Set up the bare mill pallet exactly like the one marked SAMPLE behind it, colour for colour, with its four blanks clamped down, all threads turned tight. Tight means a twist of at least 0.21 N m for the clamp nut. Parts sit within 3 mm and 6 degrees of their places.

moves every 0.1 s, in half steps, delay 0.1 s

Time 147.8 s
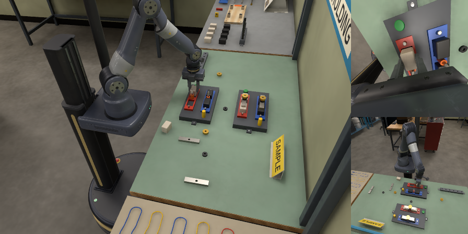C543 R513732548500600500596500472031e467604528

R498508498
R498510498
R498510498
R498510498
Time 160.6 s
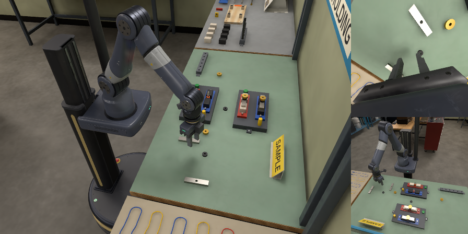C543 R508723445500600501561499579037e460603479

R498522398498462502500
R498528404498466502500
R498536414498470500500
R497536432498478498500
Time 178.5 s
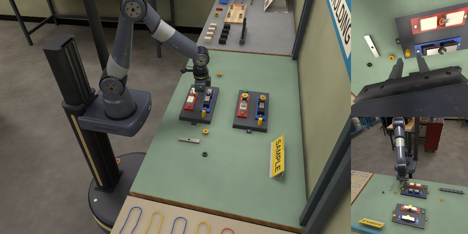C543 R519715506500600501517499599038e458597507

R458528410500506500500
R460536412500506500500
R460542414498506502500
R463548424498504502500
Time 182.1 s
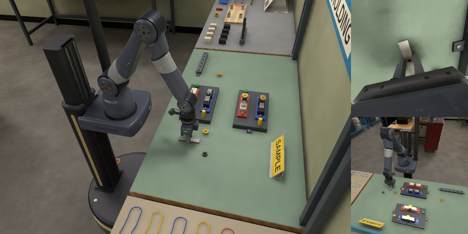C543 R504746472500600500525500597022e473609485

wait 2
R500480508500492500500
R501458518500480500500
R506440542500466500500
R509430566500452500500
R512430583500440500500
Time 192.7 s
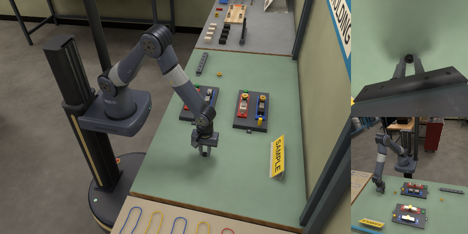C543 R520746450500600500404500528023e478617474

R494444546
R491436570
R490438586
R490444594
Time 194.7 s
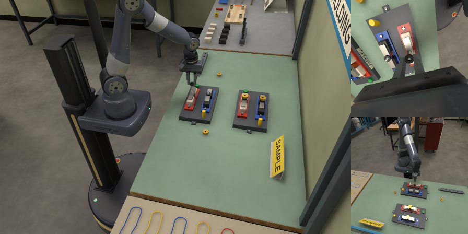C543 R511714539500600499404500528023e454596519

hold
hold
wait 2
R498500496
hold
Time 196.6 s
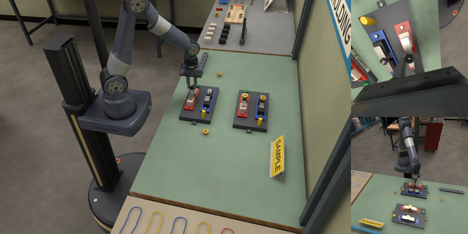C543 R511720539499600501404499528023e458597520

R498510500
R498510500
R500512498
R500514498
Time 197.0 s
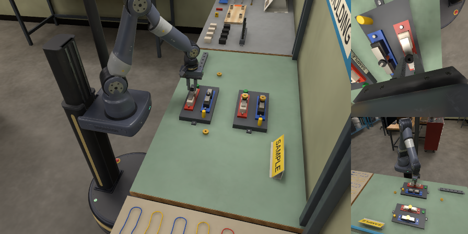C543 R511723540500600501404499528023e460598521

R498514498
R498514498
R498510498
R498508500
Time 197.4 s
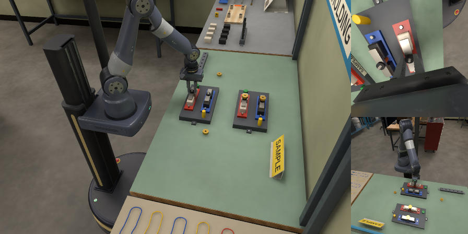C543 R511726539500600501404499528023e462600522

hold
hold
R498500498500500500510
R498500498500500500509
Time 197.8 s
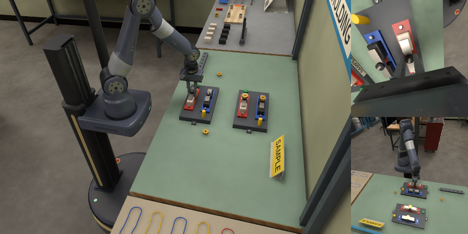C543 R511727539500600501404499528023e463600522

hold
hold
R500496498
R500482498
R500464494500498500505
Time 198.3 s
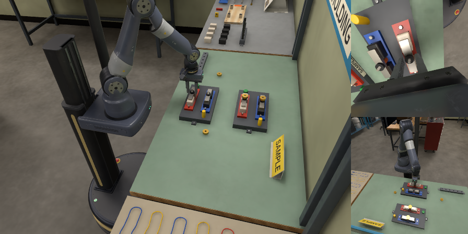C543 R511727539500600501404499528032e463600522

R506452464500484500500
R513450430498468498506
R518462409498462498500
R518480403500460500504
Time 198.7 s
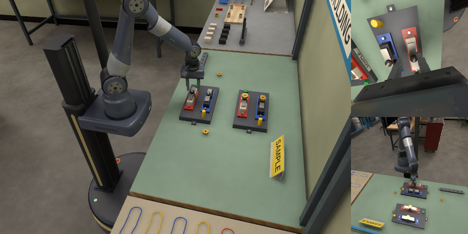C543 R513718532500600500401500516041e457596517

R520494401500456500500
R520504401498456500500
R520516399498454500500
R520524401498454500500
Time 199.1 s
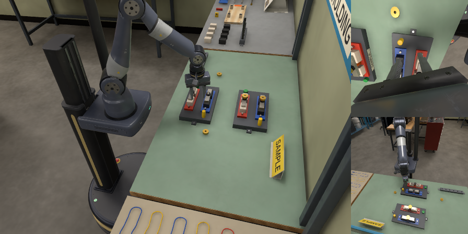C543 R517716511500600501401500484045e457596509

R520536405498458500500
R518548413498460500500
R515560429498464500500
R510564448498472498500
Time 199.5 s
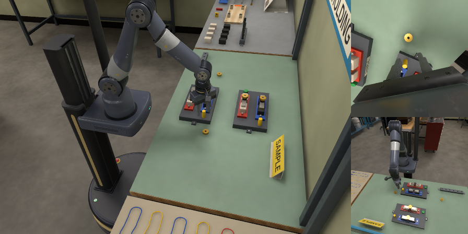C543 R522723490499600501412500452045e466601500

R505558468498482498500
R503538488498492500500
R500518498
hold
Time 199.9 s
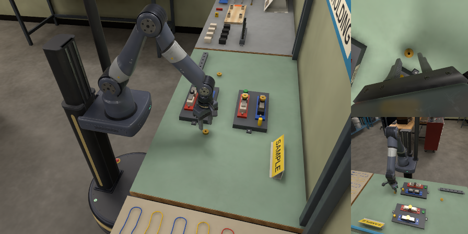C543 R524735483500600500420500440045e475608495

R498500500500500498500
hold
hold
hold
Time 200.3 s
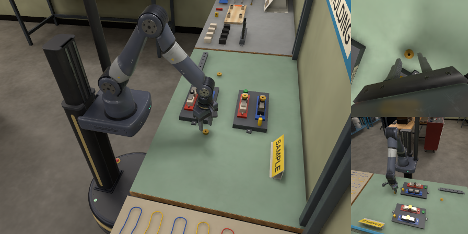C543 R524736483500600500420500440045e476608495

hold
hold
R498498502
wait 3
R500516500
R500532500
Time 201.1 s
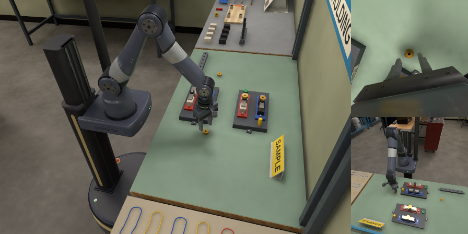C543 R524736483500600500420500440045e475608495

R500536500
R500534500
R498526500
R498516500
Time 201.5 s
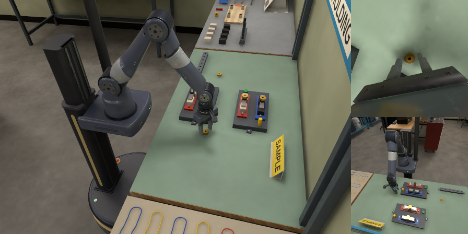C543 R524744483500600500420500440045e480612494

R498506500
hold
hold
R498498500500500500474
hold
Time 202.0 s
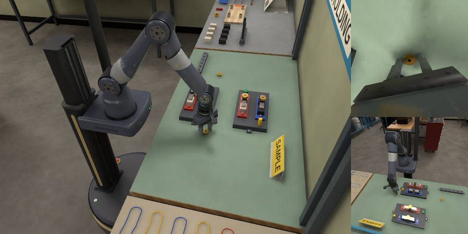C543 R524746483500600500420500440045e482613493

hold
hold
hold
hold
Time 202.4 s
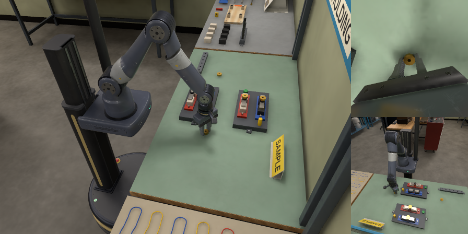C543 R524745483500600500420500440029e482613493

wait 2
R500478502500494500500
R500454508500486500500
R503432528500476500500
R506418548500466500500
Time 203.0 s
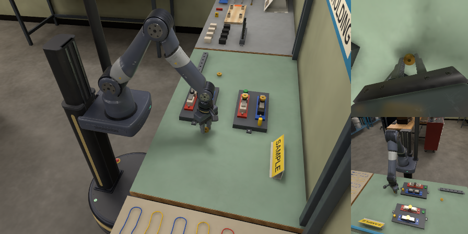C543 R524741484500600500423500436029e479611494

R507418564500460500500
R511426579500456500500
R512438587500454502500
R512444591500452502500
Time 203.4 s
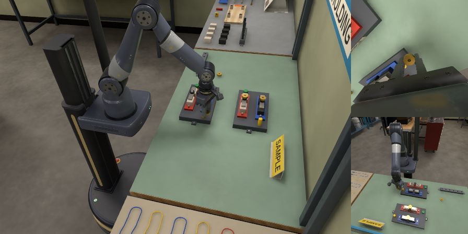C543 R526724497500600500445500416029e469602503

R512452595502454500500
R514460599502456500500
R514476597502462500500
R514488589502468500500
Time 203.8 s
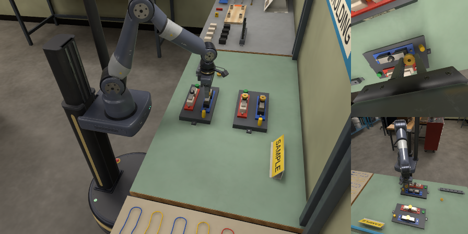C543 R529713519500600500478500403029e464600512

R509504562502480500500
R505516534500490500500
R501512512
hold
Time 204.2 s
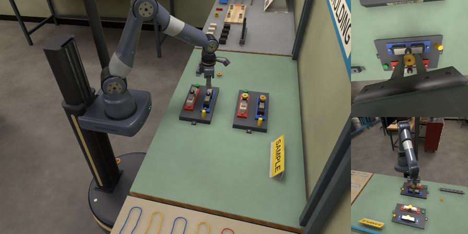C543 R531714533499600500495500400029e467602518

R498498498
hold
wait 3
R498498496
hold
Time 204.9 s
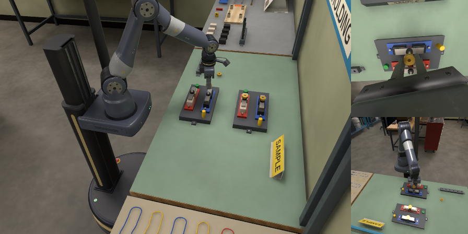C543 R531714533500600500495500400029e467602519

hold
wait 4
R496512502
R494524502502500500500
R496528502
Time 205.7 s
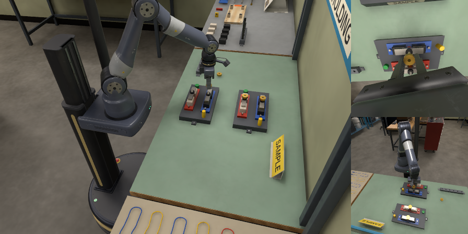C543 R531715533500600500495500400029e468602519

R498524500
R498518498
R498510498500500498500
R498508498
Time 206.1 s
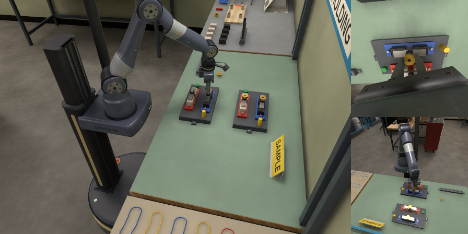C543 R531721534499600500495500400029e471604519

R498508500
R498508500
R498510500500508500500
R498506500502546500500
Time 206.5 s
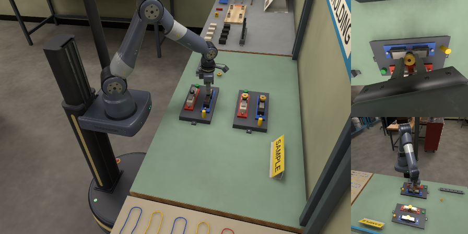C543 R531723534500600500495500400029e471605520

R498502502502586500500
R498502502502606500500
R498502502502610500500
R498502502502610500500
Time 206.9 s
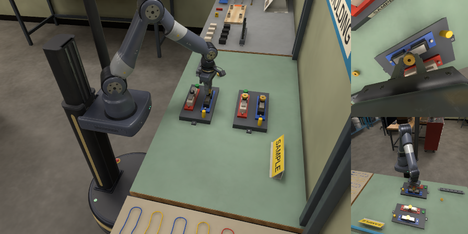C543 R531723534500600500444500417029e472605520

R498502502504610500500
R498502500504608500500
R498502500502610500500
R498502500502608500500
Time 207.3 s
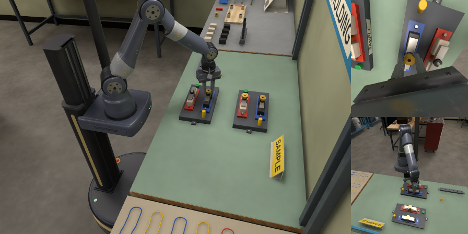C543 R532723534500600500400500495029e472605520

R498502500502610500500
R498502500502612500500
R498502500502608500500
R498502498502608500500
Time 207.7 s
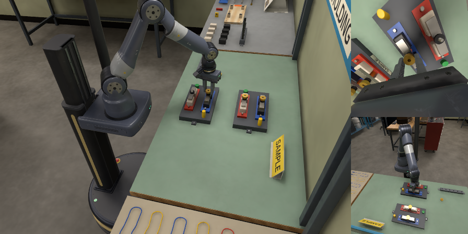C543 R532724534500600500422500562029e472605520

R498502498502610500500
R498502498502612500500
R496502498504610500500
R496502498504610500500
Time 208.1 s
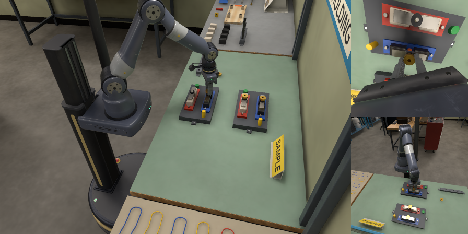C543 R532724533500600500492501600029e472605520

R496502498502610500500
R496502498502610500500
R496502498502608500500
R496502500502612500500
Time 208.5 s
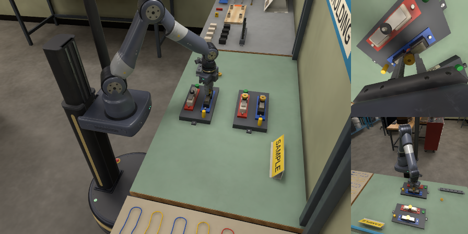C543 R532724533500600500567500574029e472605520

R496502500502610500500
R496502500502608500500
R494502500502610500500
R496502500502608500500
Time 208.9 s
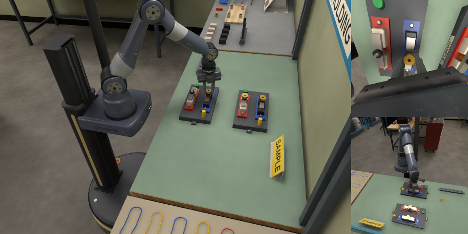C543 R532724533500600500600500500029e472605520

R496502500502608500500
R496502502502610500500
R496502502502602500500
R496500502502566500500
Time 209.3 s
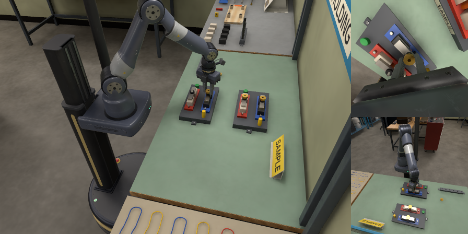C543 R531724533500600500569500427029e472605520

hold
hold
hold
R496502500500500500510
